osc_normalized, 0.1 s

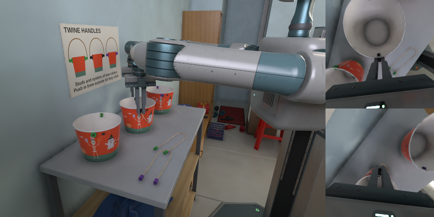R 653 -351 138, 1 -1 -100, -97 -25 0, 12. L 599 -143 137, 0 1 -100, -97 -25 0, 12. Base. Camera 507 700 470, -1 -94 -35, -100 0 2

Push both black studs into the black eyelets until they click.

[0.004, -0.012, 0.000, 0.000, 0.000, 0.000, 0.99, -0.003, 0.013, -0.001, 0.000, 0.000, 0.000, 1.00, 0.000, 0.000, 0.000]
